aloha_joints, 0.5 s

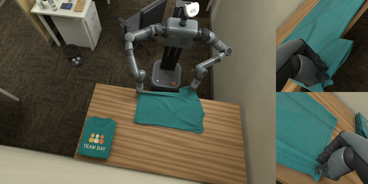R joints 64 78 -81 90 -114 37 -137, 611 -297 43, 0 0 -100, 100 -1 0, 0, tips 16 36 124, 24 51 125, 6 52 126, -13 48 121. L joints 7 66 -34 132 32 -57 42, 479 203 44, -1 -1 -100, -95 32 1, 0, tips 16 -38 125, 24 -52 125, 6 -51 126, -13 -47 121. Torso joints 583. Base. Camera 1287 -211 1557, -41 -7 -91, -16 99 0
[0.115, 1.161, -0.598, 2.304, 0.556, -1.003, 0.739, 0.00, 0.016, -0.038, 0.125, 0.024, -0.052, 0.125, 0.006, -0.051, 0.126, -0.013, -0.047, 0.121, 1.111, 1.355, -1.419, 1.579, -1.987, 0.637, -2.387, 0.00, 0.016, 0.036, 0.124, 0.024, 0.051, 0.125, 0.006, 0.052, 0.126, -0.013, 0.048, 0.121, 0.583, 0.000, 0.000, 0.000]

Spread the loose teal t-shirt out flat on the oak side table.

[0.099, 1.173, -0.593, 2.321, 0.551, -1.001, 0.741, 0.00, 0.022, -0.075, 0.106, 0.022, -0.030, 0.115, 0.006, -0.037, 0.119, -0.013, -0.047, 0.121, 1.109, 1.367, -1.419, 1.596, -1.991, 0.639, -2.380, 0.00, 0.021, 0.072, 0.106, 0.022, 0.029, 0.114, 0.006, 0.041, 0.120, -0.013, 0.048, 0.121, 0.583, 0.000, 0.000, 0.000]
